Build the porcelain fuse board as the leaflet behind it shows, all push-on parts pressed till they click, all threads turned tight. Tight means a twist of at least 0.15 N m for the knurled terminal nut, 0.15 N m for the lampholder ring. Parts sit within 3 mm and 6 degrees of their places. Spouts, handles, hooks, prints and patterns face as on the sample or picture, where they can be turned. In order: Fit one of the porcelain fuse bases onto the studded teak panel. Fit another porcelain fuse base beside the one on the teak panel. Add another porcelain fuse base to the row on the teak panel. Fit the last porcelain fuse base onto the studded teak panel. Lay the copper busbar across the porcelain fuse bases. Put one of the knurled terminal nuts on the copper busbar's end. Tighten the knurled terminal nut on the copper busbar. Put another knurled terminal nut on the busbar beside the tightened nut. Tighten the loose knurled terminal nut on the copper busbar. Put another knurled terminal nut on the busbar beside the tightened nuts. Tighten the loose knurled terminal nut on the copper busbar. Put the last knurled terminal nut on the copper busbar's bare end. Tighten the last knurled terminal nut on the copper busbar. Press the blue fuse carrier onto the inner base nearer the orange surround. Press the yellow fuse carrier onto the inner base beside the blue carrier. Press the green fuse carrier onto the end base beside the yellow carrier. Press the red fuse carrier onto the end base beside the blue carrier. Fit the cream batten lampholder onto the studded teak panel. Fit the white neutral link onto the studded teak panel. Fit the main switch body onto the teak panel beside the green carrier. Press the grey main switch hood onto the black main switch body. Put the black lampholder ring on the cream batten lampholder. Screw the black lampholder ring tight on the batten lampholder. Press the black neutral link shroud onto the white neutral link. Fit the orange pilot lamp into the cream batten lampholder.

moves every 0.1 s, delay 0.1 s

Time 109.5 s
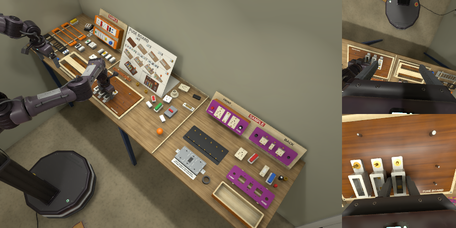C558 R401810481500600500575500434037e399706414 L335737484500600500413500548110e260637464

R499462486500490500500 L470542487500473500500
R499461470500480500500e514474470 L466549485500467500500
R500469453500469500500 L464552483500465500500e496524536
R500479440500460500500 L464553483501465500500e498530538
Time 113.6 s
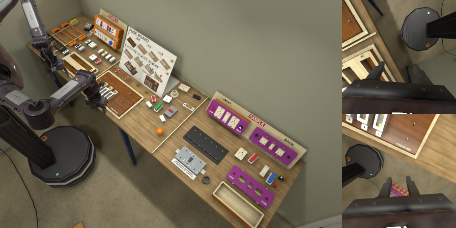C558 R400786434500600500597500476037e371694369 L321796509500600500405500469077e302674557

B508527467
B513541450
B517549443
B517549444
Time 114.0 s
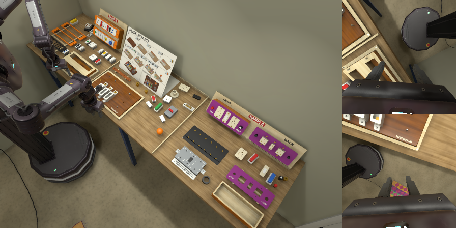C558 R394786431500600501594501466037e362694371 L324796514500600501402500480077e308674564

B514541453
B509527467
hold
hold
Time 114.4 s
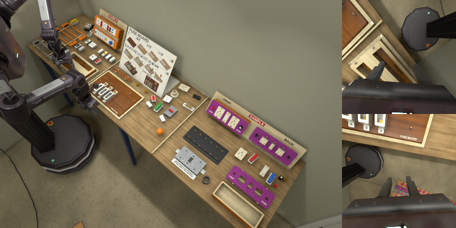C558 R388786434500600500589500454037e345694377 L329796525500600500400500492077e321674575

hold
hold
L499500504
hold
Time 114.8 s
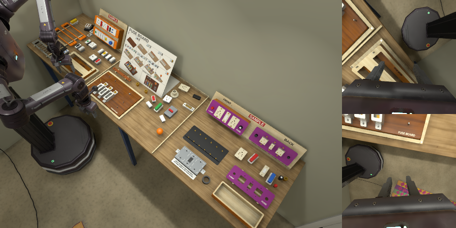C558 R388786431500600501589501454037e345694376 L329796522500600501400500492077e321674575

hold
hold
hold
hold
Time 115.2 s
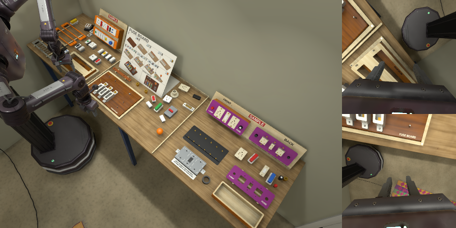C558 R388786432500600501589500454037e346694376 L329796523500600500400500492077e321674575

L499500502500489500500e498512512
L499500505499476500500
L498500512499466500500e489523528
L498499521500460500500e483522532
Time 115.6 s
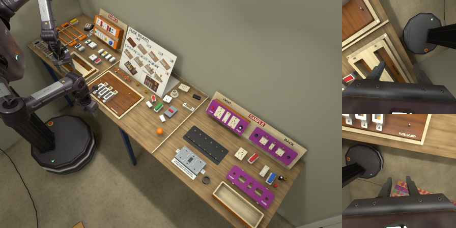C558 R388786432500600501589500455037e346694376 L329796525500600500408500462077e318680583

L497500531500457500500e474518536
L497500540500456499500e464517540
L497500546500456500500e455523542
L497499549500456500500e451520537
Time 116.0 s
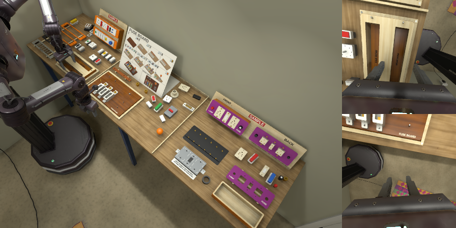C558 R388786432500600501589500454037e346694376 L328796541500600499451499413077e302689600

L497500550501456500500
L497500549501457500500
L498499548500457500500
L498499549500456500500
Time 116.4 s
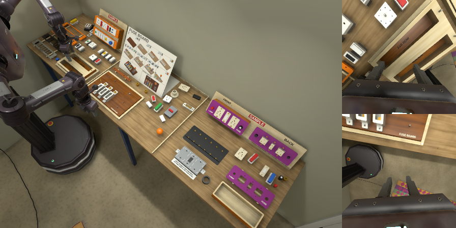C558 R388786432500600501589500454037e346694376 L327796563500600500516500401077e281693611

L497500549500456500500
L497500549501457500500
L497500549501457500500
L498499548500457500500
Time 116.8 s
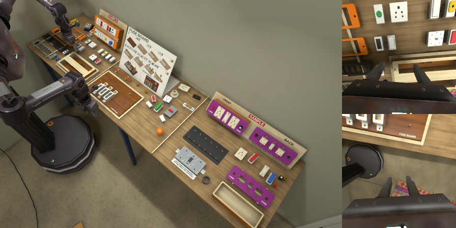C558 R388786432500600500589500454037e346694376 L327796585500600500574500433077e265697614

L497499548500456500500e483501500
L498499548501456500500
L498499548501457500500
L498500548500457500500
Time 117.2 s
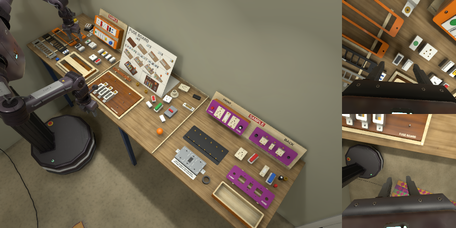C558 R388786432500600500589500454037e346694376 L326796606500600500600500493077e258698614

L500500549500456500500
L505500550501457500500
L515499552501459500500
L525499551500463500500e544495497
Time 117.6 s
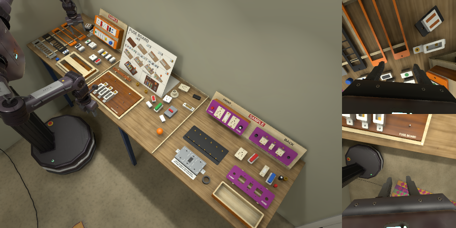C558 R388786432500600500589500454037e346694376 L329796629500600500583500555077e262699614

L532503546500469500500
L531507538501476500500
L520514523501485500500
L509517510501493500500
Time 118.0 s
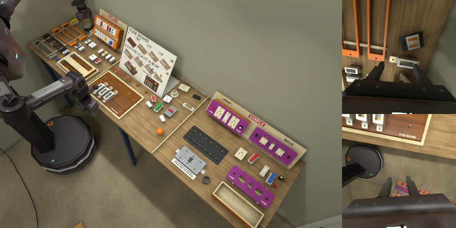C558 R388786433500600500589500455037e346694376 L341800645499600499557501582077e282700611

L501512503
hold
hold
hold
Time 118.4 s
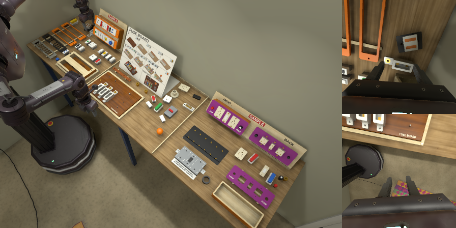C558 R388786432500600500589500454037e346694376 L342803646500600500556500583077e284702610

hold
hold
L499499498
L499498497
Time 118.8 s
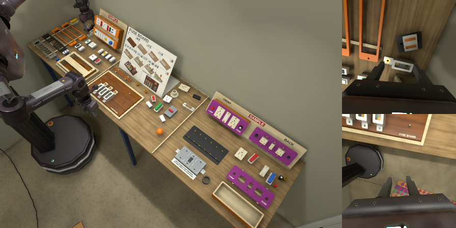C558 R388786432500600500589500454037e346694376 L342803646499600500556500583077e284702610

hold
hold
hold
L502499499497503496500
L506499500494506491500
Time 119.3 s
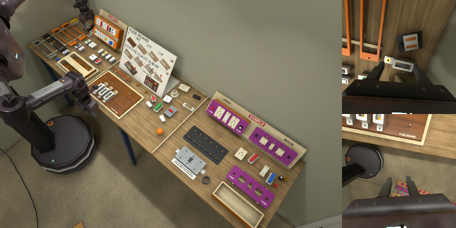C558 R388786432500600500589500454037e346694376 L342803646500600499556500583077e283702611

L507499501492508489500
L508498501492508489500
L507498500493507491500
L505498499494505493500
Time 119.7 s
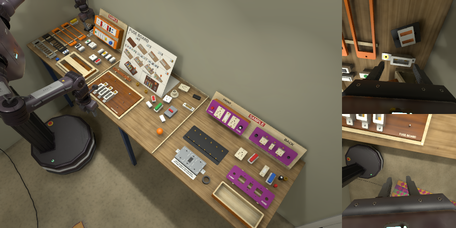C558 R388786432500600500589500454037e346694376 L346803646515598487565500576077e281704611

L503498499497503496500
hold
hold
hold
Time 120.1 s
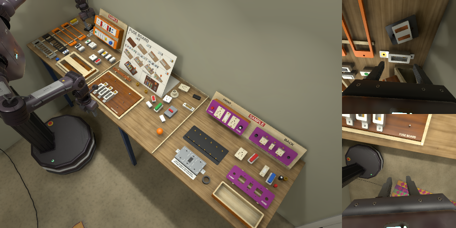C558 R388786432500600500589500454037e346694376 L347803646519597483568500573077e282704611

hold
L499510499
L499521499
L499524498
L500520499
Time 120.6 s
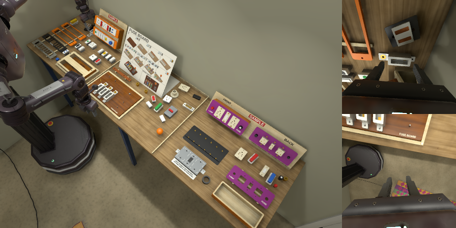C558 R388786432500600500589500454037e346694376 L347809646519597482568500573077e284708610

L499511499
hold
hold
L498499499500500500460
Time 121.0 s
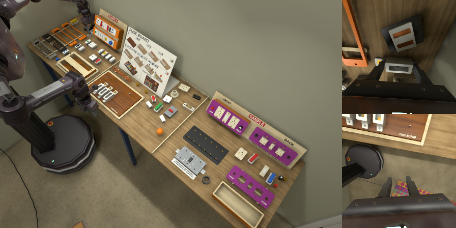C558 R388786432500600500589500455037e346694376 L347813646519597483568500573077e285710609

L499499499500500500460
L499499499500500500460
hold
L499499499500500500460
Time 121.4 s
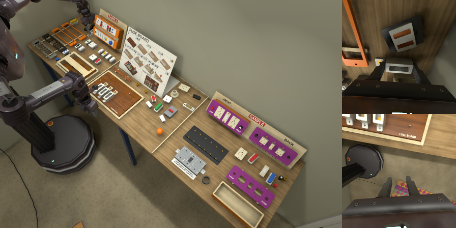C558 R388786432500600500589500454037e346694376 L347813646519597482568500573067e285710609

L499499499500500500490
L499499498500500500490
L499499498500500500490
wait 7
L499488499
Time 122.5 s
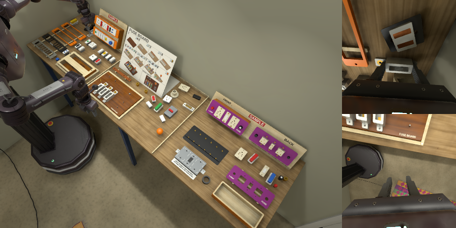C558 R388786432500600500589500454037e346694376 L347813646519597482568500573067e286710609

L499476499
L499470499
L497468497
L490466488500501500500
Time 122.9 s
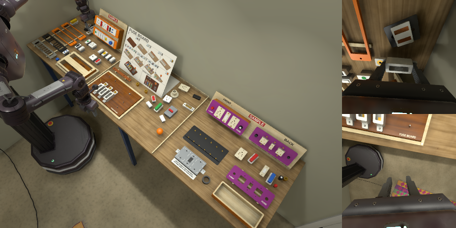C558 R388786433500600500589500455037e346694376 L347806647519597483568500573067e283706611

L481467477500502500500e463480507
L472479465500504500500
L465492455499508500500
L465498452499518500500
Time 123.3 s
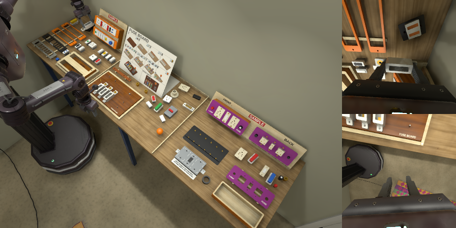C558 R388786432500600500589500455037e345694376 L338793635518597482572500570067e260699614

L469499455499528500500
L480499464499536500500
L488500473500541500500
L492500479500542500500
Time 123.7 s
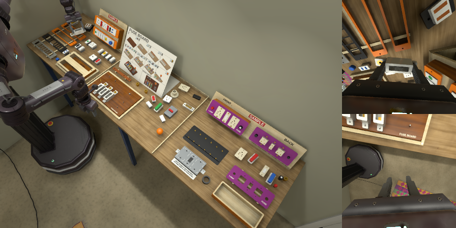C558 R388786432500600500589500454037e346694376 L327793618509597476595499532067e255700614

L492499482500542500500e521493500
L491499482500542500500e523491499
L492498482500541500500
L492499483500540500500
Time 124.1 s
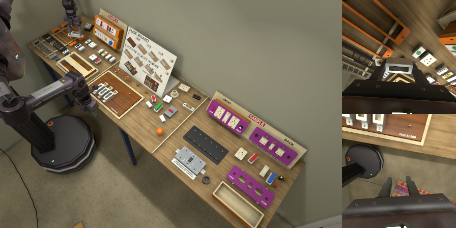C558 R388786432500600500589500455037e346694376 L323793610492597475595500469067e262697614

L493499485500538500500
L494499489500529501500
L496499492500520500500
L497499496500510500500
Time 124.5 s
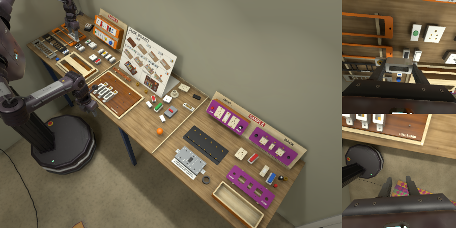C558 R388786432500600500589500454037e346694376 L321793605481596482569500427067e267696614

hold
hold
hold
hold
B502494502
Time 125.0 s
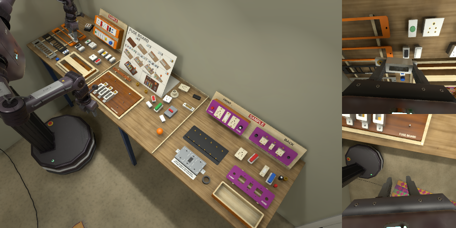C558 R388786432500600500589500454037e346694376 L321793604480596483565500424067e267696614

B505484505
B509472509
B513462511
B517454513
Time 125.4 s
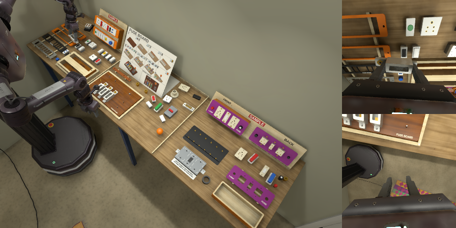C558 R394786429500600500590500456037e355694369 L323793599481596482566500425067e271696605

B519447515
B520443517
L498500500 B520441518
B520441518
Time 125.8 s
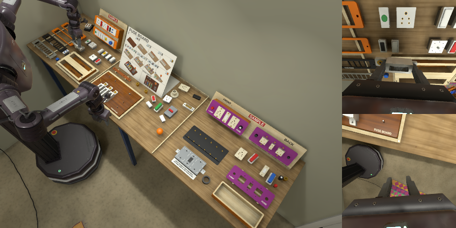C558 R412786414500600500592500460037e376694354 L334793581481596482570500428067e281696584

B520444517
B518449516
B516455514
B513463511
